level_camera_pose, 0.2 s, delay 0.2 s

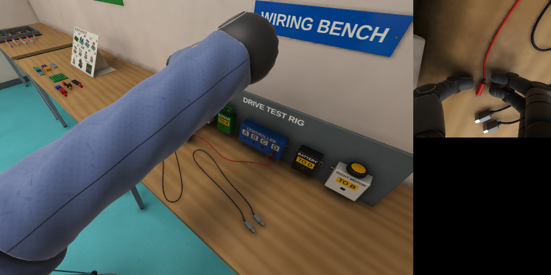R -90 643 731, 0 100 -1, -37 -1 -93, 29, tips 0 -26 159, 15 25 160, -15 25 160. Base. Camera 648, -1 67 74, 100 1 0
R478661433500600499463499407029t500500500i500500500m500500500 B500500500

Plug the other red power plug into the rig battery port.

R477661433500600499463499407027t500502500i500498500m500498500
